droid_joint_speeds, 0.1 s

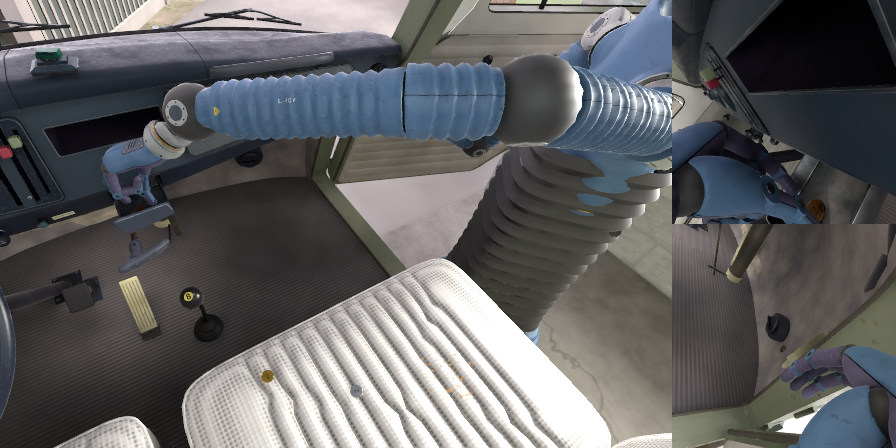R joints 23 7 -23 117 1 -101 24, 664 -82 -7, 0 0 -100, 100 0 0, 116, tips 15 -27 139, 23 111 142, 6 111 142, -11 111 137. L joints -63 139 35 53 100 -34 40, 996 659 221, 16 6 -99, -90 -40 -17, 13, tips 17 -21 145, 15 -63 143, 6 -35 75, -9 -33 64. Torso joints 426. Camera 552 1073 752, 10 -66 -74, -96 -25 9

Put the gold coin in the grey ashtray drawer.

[0.00, 0.00, 0.00, 0.00, 0.00, 0.00, 0.00, 0.00, 0.000, 0.000, 0.000, 0.000, 0.000, 0.000, 0.000, 0.000, 0.000, 0.000, 0.000, 0.000, 0.24, -0.04, -0.02, 0.09, -0.01, -0.21, 0.02, 0.89, -0.009, -0.012, 0.001, 0.000, 0.009, 0.001, 0.000, 0.000, 0.010, 0.000, 0.005, 0.020, 0.000]
